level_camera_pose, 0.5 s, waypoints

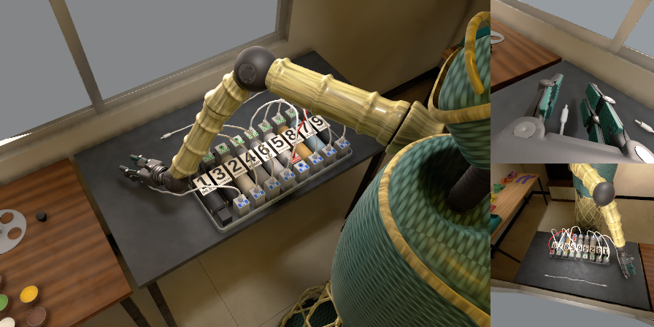R -388 1208 833, -79 38 48, 52 0 85, 44. Base. Camera 1295, 1 82 58, 100 -2 0
R403802458421538548552500585044 B500500500

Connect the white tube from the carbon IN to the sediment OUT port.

R403805458422538549553500585044
